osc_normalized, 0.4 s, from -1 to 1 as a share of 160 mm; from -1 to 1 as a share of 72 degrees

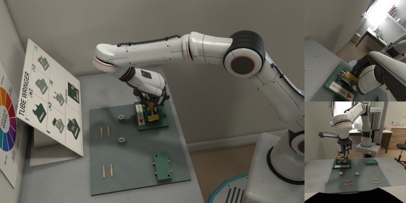R 607 4 91, 0 -1 -100, -82 -57 0, 18, tips 21 46 177, 33 86 178, 9 85 178, -15 61 79, -31 60 73. Base. Camera 251 732 934, 30 -63 -72, -91 -41 -2

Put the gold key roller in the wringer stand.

[-0.001, 0.000, -0.061, 0.000, 0.000, 0.000, 0.96, 0.000, 0.000, 0.000, 0.000, 0.000, 0.000, 0.000, 0.000, 0.000, 0.000, 0.000, 0.000, 0.000, 0.000, 0.000, 0.000, 0.000, 0.000]
